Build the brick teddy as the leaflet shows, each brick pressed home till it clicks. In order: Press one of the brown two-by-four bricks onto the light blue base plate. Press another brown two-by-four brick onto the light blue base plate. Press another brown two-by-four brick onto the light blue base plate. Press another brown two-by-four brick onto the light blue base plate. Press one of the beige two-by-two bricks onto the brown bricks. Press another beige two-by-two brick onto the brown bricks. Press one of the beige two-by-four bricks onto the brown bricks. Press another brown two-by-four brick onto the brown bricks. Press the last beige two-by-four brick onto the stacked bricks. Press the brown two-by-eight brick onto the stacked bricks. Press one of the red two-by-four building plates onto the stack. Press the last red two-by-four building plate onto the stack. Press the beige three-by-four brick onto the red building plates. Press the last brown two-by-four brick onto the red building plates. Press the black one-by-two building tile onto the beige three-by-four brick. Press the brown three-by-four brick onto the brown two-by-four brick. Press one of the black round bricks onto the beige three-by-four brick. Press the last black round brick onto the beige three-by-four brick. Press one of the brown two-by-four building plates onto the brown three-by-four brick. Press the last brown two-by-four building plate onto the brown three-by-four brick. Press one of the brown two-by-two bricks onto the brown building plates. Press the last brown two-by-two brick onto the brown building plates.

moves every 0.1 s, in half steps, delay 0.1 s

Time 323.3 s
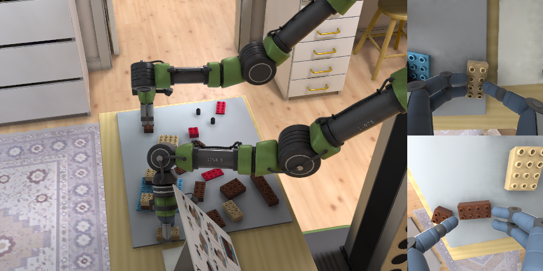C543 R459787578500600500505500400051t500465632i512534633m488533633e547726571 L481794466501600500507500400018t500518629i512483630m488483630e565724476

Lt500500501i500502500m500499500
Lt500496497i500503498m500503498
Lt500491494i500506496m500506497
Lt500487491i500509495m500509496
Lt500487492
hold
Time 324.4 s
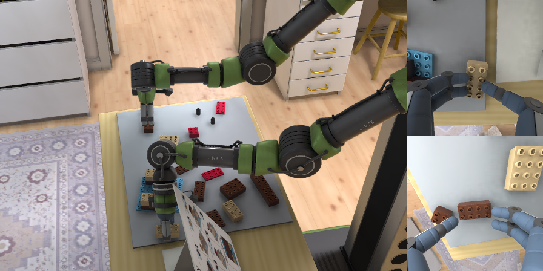C543 R459788578500600500505500400051t500465632i512534633m488533633e547726571 L481789467501600500501500400018t500518629i512483630m488483630e567725476

L493436581500608500500
L491446594500626500500
L489460598501634502500
L487468599501636502500
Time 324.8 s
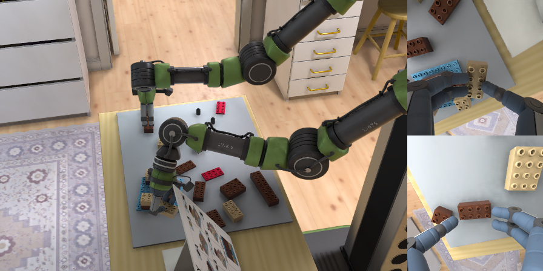C543 R459787578500600500505500400051t500465632i512534633m488533633e547726571 L479780482501600500440501420018t500518629i512483630m488483630e574731480

L487478599501634502500
L487488594499630503500
L490508581499612503500
L492526561501586502500
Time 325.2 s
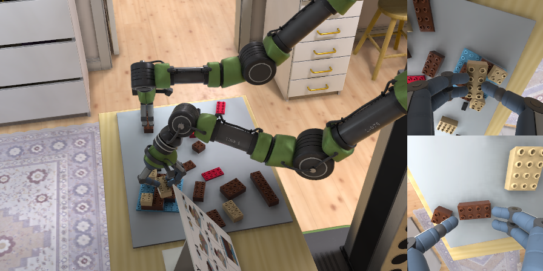C543 R459788578500600500505500400051t500465632i512534633m488533633e547726571 L477778498501600499402501482018t500518629i512483630m488483630e577733482

L497538537501552502500
L499540517503526501500
L502528503
hold
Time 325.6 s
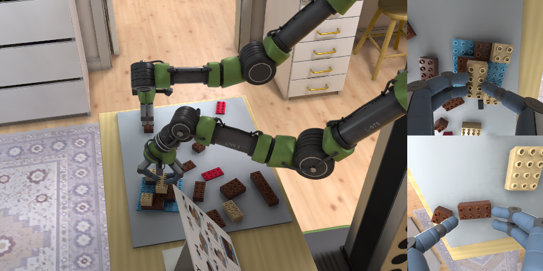C543 R459788578500600500505500400051t500465632i512534633m488533633e547726571 L476784502501600500400501505018t500518629i512483630m488483630e578733482

L503504498
hold
hold
hold
R502512499 L496500500
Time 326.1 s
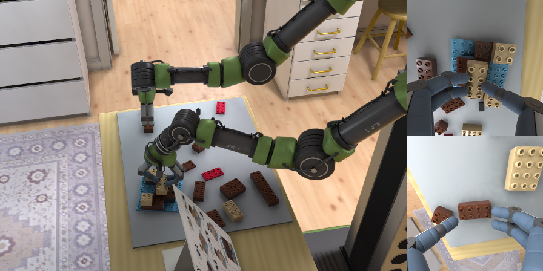C543 R459788578500600500505500400051t500465632i512534633m488533633e547726571 L476785502501600500400501505018t500518629i512483630m488483630e578733482

R501526497 L490502499500498500500
R501532497 L488504500
R501530497 L492504498
R502520499500500500500 L497504499
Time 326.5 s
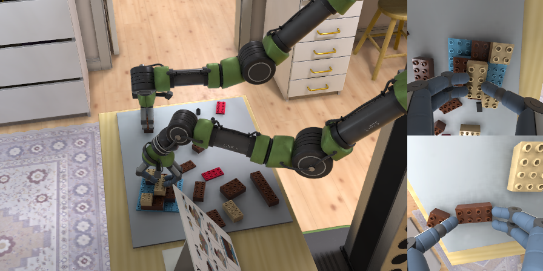C543 R459792578500600500505500400051t500465632i512534633m488533633e546725570 L474785503501600500400501505018t500518629i512483630m488483630e576732482

R502512499t500504497i500496497m500496497 L500506500
Rt500505497 L502506499
Rt500501500i500499500m500500501 L502506499
R504502500t500505499i500497500m500497500 L502510499
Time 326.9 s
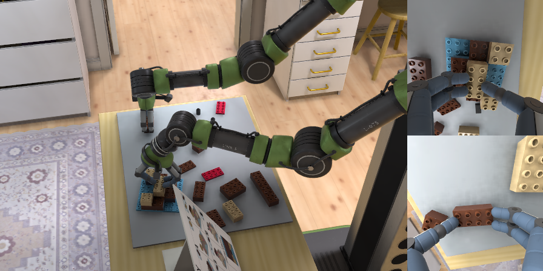C543 R459794578500600500505500400050t500466630i512533632m488533632e545725570 L474787502501600500400501505018t500518629i512483630m488483630e576732482

Rt500511497i500492499m500492499 L502514499
Rt500514495i500489497m500489497 L502520499500500496500
L502528499499500491500
R502502499m500489496 L502534499500500488500
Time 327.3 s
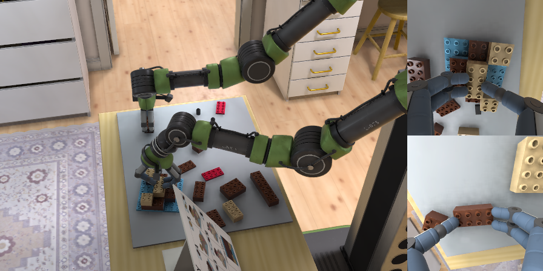C543 R459794578500600500505500400049t500466631i512533632m488533633e545725570 L474788503502600500400502505018t500518629i512483629m488483629e574731482

L502536499499500487500
L503534498499500479500
L503532498500500477500
L506532499501500490500
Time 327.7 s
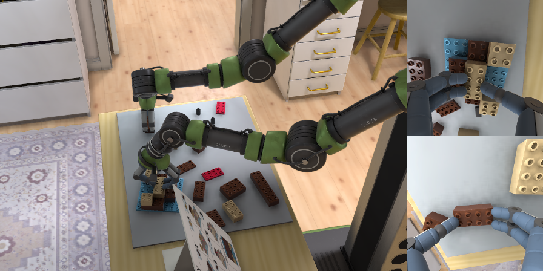C543 R460794578500600500505500400049t500466631i512533632m488533633e545724570 L473789503510599500401510505019t500516626i512480630m488480630e568726483

L508530498501500509500
L511530498499500526500t500491496
L512528497500500531500
L511520498
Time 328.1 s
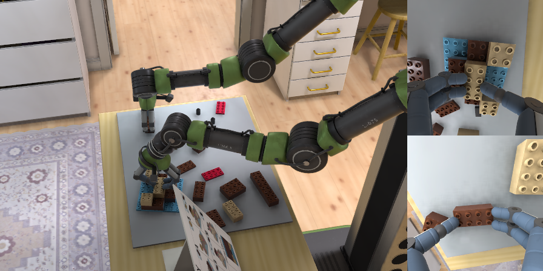C543 R459794578500600500505500400049t500466631i512533632m488533633e545724570 L473789503500600500400500505019t500517627i512481628m488481628e574731482

L508512498501500506500
L504504500500500496500
L503500498499500491500
R498502501500500500500 L502498499499500491500
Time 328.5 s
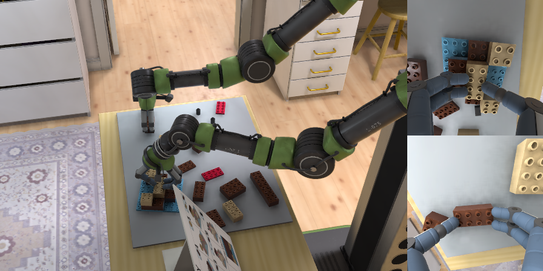C543 R459794578500600500505500400050t500466631i512533632m488533632e545724570 L474788503499600500400499505018t500518628i512483629m488483629e576732482

R500502500
hold
hold
R503486501498500515500 Lt500490495i500507497m500507497
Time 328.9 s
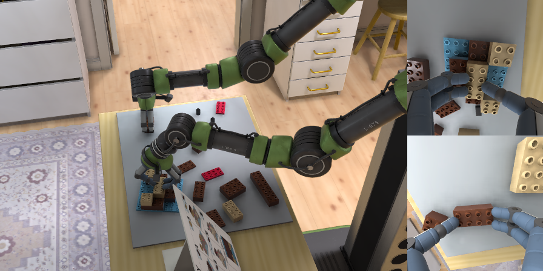C543 R459794578500600500505500400050t500467631i512533632m488533632e545724570 L474788503501600500400501505018t500518628i512483630m488483630e575731482

R506466499495502534500 Lt500497498i500502499m500502499
R513442487486512555500 L504498500t500501500i500499500m500499500
R521428473474526569500 L504494500
R531436451456546578500 L504480500t500501500
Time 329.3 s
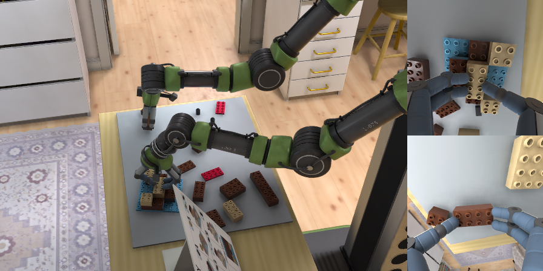C543 R459787576475597494500494400049t500467631i512533632m488533632e560736572 L474788503501600500400501505020t500519628i512482629m488482629e575732482

R536450432439564577500 L508466498500498500500
R540464415423576570500 L533454489500490500500i500499500m500499500
R539472406414582559500 L566454478500480500500t500501501i500499501m500498501
R540478403409586546500 L598464469498472501500i500498501
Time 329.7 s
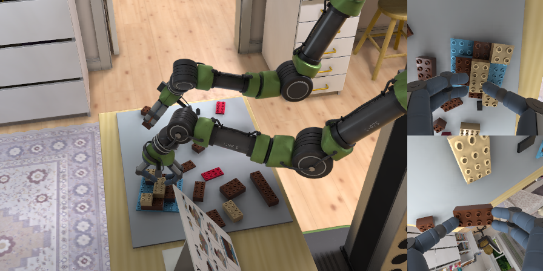C543 R464780563433572480473452417049t500467631i512533632m488533632e581746573 L478782501501600500400501500021t500520628i512482630m488481630e579734482

R539480399404588535500 L615474463499466503500t500501501
R538482397402590520500 L624486462500462500500
R538484397400590509500 L628494460500460500500
R536486397400590497500 L628500460500460500500
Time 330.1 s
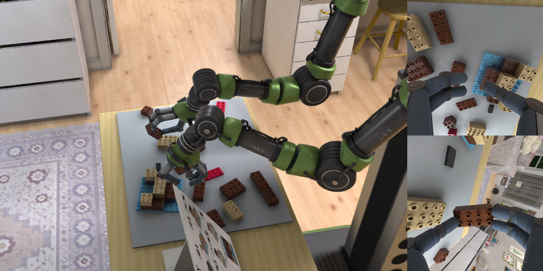C543 R470776547414550487454415475049t500467631i512533632m488533632e591749573 L497778495500600500402500480023t500520629i512480630m488480630e596744478

R534486398401590487500 L626506461500462500500
R534486398403590475500 L624512462499462498500
R533486400406590464500 L618518464499464498500
R532486401411588453500 L601526469499470498500
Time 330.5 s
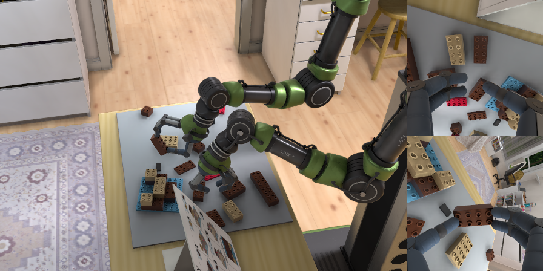C543 R475774530417556503452426547049t500467631i512533632m488533632e590748570 L518780489500600500409500459023t500520629i512480630m488480630e614749474

R528490404415586444500 L577534477499478498500
R527492406421586435500 L547536485499486498500
R525494410426584428500 L524534493
R523498414436582417500 L508524498
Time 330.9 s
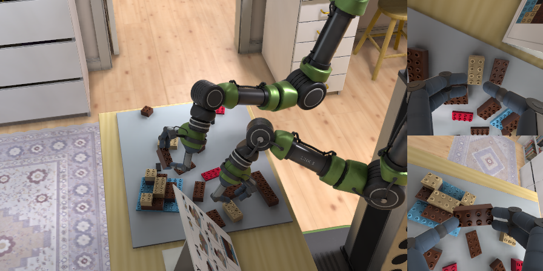C543 R480773514445583506471474592049t500467631i512533632m488533632e581745564 L528786486500600500414500450023t500520629i512480630m488480630e623750472

R519508423445576414500
R514528442465556423500
R510548463486536438500
R506554482499518456500
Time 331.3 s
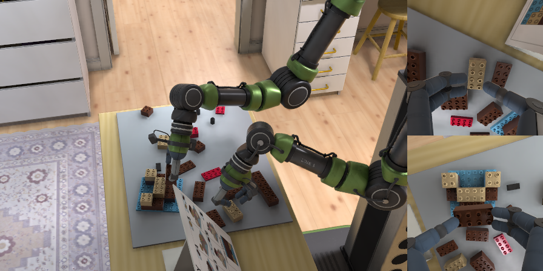C543 R483778503487599497502503600049t500467631i512533632m488533632e568739558 L528787486500600500414500450023t500520629i512480630m488480630e624750471

R503546493504508472500
R502528499
hold
hold
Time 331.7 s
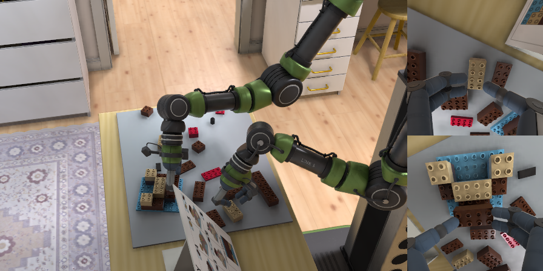C543 R484784502500600499506501600049t500467631i512533632m488533632e563736556 L528787486500600500414500450023t500520629i512480630m488480630e624750471

hold
R503500501
hold
hold
hold
R501500502 L501500502
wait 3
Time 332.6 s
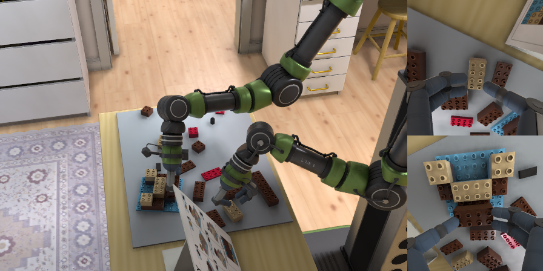C543 R484784502500600499506501600049t500467631i512533632m488533632e563736556 L528788486500600500414500450023t500520629i512480630m488480630e624750471

R495500503502500499500 L501512502
R489502505502498499500 L501526502501500502500
R488504503 L501532502
R492506502 L501530502
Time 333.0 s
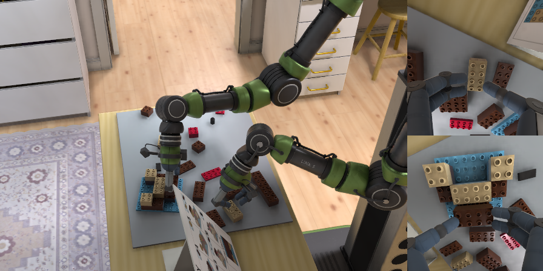C543 R482785503500600500505500600049t500467631i512533632m488533632e562735556 L527791486500600500414500450023t500520629i512480630m488480630e624750471

R496504500 L501522502
R499506503 Lt500496500i500504500m500504500
R501506502 L501506502t500495500i500505500m500505500
R503506501 Lt500495500i500505500m500505500
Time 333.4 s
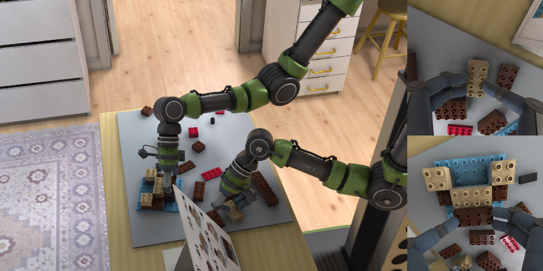C543 R481786503500600500505500600049t500467631i512533632m488533632e561734556 L527794486500600500414500450017t500517629i512483630m488483630e625750471

R503510501 Lt500495500i500505500m500505500
R503514501 Lt500497500i500501500m500500499
R503522501502500499500t500513496i500488496m500488495 Lt500496497i500503498m500503498
R503530501504500500500 Lt500491494i500507496m500507496
